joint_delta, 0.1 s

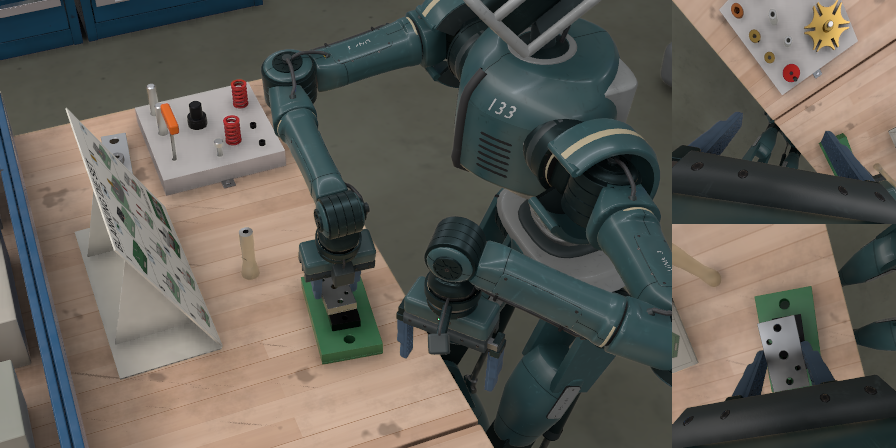R joints 87 2 -97 91 -92 98 4, 378 25 87, -2 -26 -97, -100 8 0, 48. L joints 102 82 -81 121 -76 107 -98, 338 360 245, -1 -2 -100, 66 -75 1, 110. Torso joints 429. Base. Camera 769 1204 1343, -24 -70 -67, -94 34 -3

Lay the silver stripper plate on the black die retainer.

R490501495508502501543490 L500500500501500500501500 B500500500
